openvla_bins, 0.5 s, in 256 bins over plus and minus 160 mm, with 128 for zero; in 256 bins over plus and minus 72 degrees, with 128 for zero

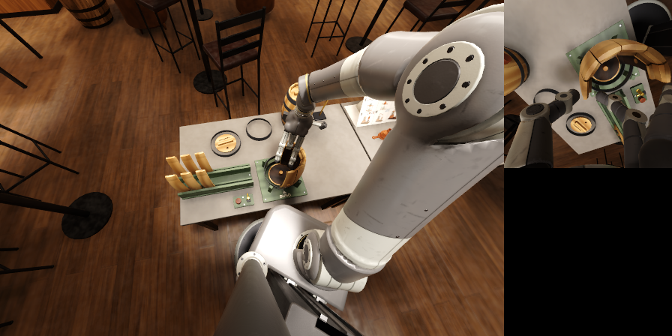R 178 -127 763, -2 41 91, -36 85 -39, 29, tips 0 -27 176, 30 125 157, 0 25 178, -30 125 157. Base. Camera 917, 0 -42 -91

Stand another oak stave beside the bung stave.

53 143 99 127 150 175 48 128 128 128 128 128 128 128 128 128 128 128 128 128 128 128
